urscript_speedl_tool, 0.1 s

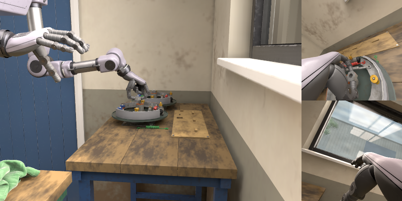R -202 37 692, 72 67 18, 69 -68 -25, 96, tips 15 -12 123, 26 105 124, 5 106 125, -16 106 122, -40 102 103. L -58 237 1250, 0 100 0, -93 0 -37, 12, tips 16 -27 108, 22 -63 109, 5 -45 63, -12 -43 56, -28 -40 51. Base. Camera 346, 0 19 98, 100 0 0

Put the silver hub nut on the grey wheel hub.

speedl(in_tool([0.000, 0.000, 0.000, 0.00, 0.00, 0.00]), a=5) # right
rq_move(0) # right
set_thumb([0.000, 0.000, 0.000]) # right
set_index([0.000, 0.000, 0.000]) # right
set_middle([0.000, 0.000, 0.000]) # right
set_ring([0.000, 0.000, 0.000]) # right
set_little([0.000, 0.000, 0.000]) # right
speedl(in_tool([0.000, 0.000, 0.000, 0.00, 0.00, 0.00]), a=5) # left
rq_move(255) # left
set_thumb([0.000, 0.000, 0.000]) # left
set_index([0.000, 0.000, 0.000]) # left
set_middle([0.000, 0.000, 0.000]) # left
set_ring([0.000, 0.000, 0.000]) # left
set_little([0.000, 0.000, 0.000]) # left
set_base([-0.051, 0.017, 0.01])
